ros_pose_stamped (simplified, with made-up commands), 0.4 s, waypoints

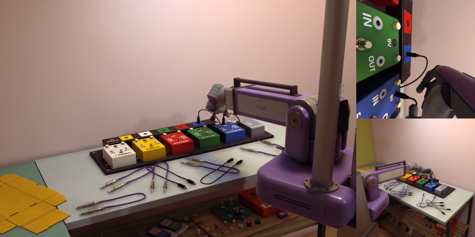R 620 -336 117, -13 -75 -64, 99 -15 -3, 10, tips 17 27 104, 17 68 105, 6 36 86, -9 31 78, -18 32 70. Base. Camera -479 1258 797, 61 -72 -34, -77 -64 -2
pose: {position: {x: 0.6203, y: -0.3356, z: 0.1165}, orientation: {x: 0.683, y: 0.597, z: -0.328, w: 0.264}}
gripper: {position: 0.0096}
thumb: {thumb_x: 0.0170, thumb_y: 0.0273, thumb_z: 0.1042}
index: {index_x: 0.0174, index_y: 0.0681, index_z: 0.1052}
middle: {middle_x: 0.0063, middle_y: 0.0359, middle_z: 0.0865}
ring: {ring_x: -0.0087, ring_y: 0.0314, ring_z: 0.0778}
little: {little_x: -0.0184, little_y: 0.0321, little_z: 0.0695}
base: {forward: 0.0000, left: 0.0000, turn_left: 0.000}

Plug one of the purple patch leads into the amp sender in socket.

pose: {position: {x: 0.6016, y: -0.3390, z: 0.1288}, orientation: {x: 0.828, y: 0.481, z: -0.201, w: 0.207}}
gripper: {position: 0.0099}
thumb: {thumb_x: 0.0168, thumb_y: 0.0270, thumb_z: 0.1035}
index: {index_x: 0.0175, index_y: 0.0684, index_z: 0.1056}
middle: {middle_x: 0.0060, middle_y: 0.0365, middle_z: 0.0859}
ring: {ring_x: -0.0087, ring_y: 0.0313, ring_z: 0.0774}
little: {little_x: -0.0182, little_y: 0.0324, little_z: 0.0702}
base: {forward: 0.0000, left: 0.0002, turn_left: 0.000}
